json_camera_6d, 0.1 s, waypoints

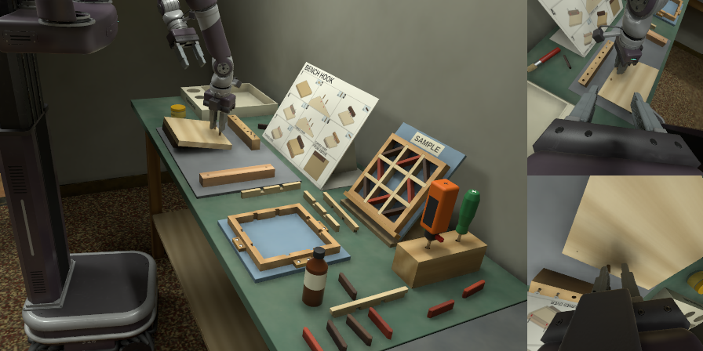R -156 -168 1574, -13 81 58, -91 -33 26, 24. L -242 -389 1605, 40 91 -8, -72 26 -64, 60. Base. Camera 637, 6 -89 -45
{"right": {"position": [-0.156, -0.168, 1.574], "rotation": [-0.401, 0.489, -0.775, -0.907, -0.331, 0.260], "gripper": 0.024}, "left": {"position": [-0.242, -0.389, 1.605], "rotation": [0.560, -0.316, -0.766, -0.723, 0.265, -0.638], "gripper": 0.060}, "base": [0.000, 0.000, 0.000]}

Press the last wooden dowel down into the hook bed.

{"right": {"position": [-0.161, -0.159, 1.578], "rotation": [-0.401, 0.483, -0.778, -0.904, -0.345, 0.252], "gripper": 0.023}, "left": {"position": [-0.240, -0.389, 1.605], "rotation": [0.564, -0.318, -0.762, -0.720, 0.264, -0.642], "gripper": 0.060}, "base": [0.000, 0.000, 0.000]}
